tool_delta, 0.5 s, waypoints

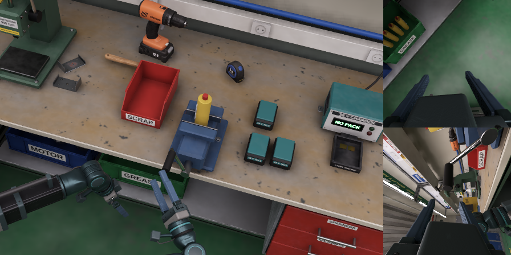R 17 1245 857, -44 -27 86, -37 92 10, 52. L -108 1532 946, 30 94 17, 49 0 -87, 80. Camera 2206, 7 76 65, 100 -9 0

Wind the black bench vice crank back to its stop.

R547497552502500502500 L500500500
